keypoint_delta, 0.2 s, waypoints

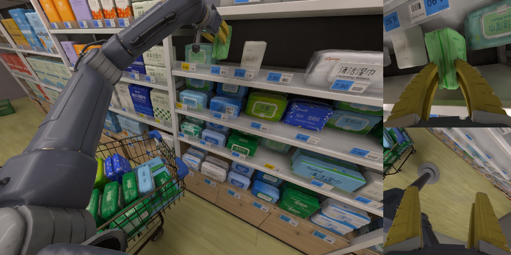R 414 -12 265, 0 100 0, 100 0 0, 110. L 128 17 698, 58 38 72, -76 -8 65, 29. Camera 1500, 0 60 80, 100 0 0

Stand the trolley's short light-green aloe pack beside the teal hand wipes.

R500500499500500501500500501 L517518528500512493493511499
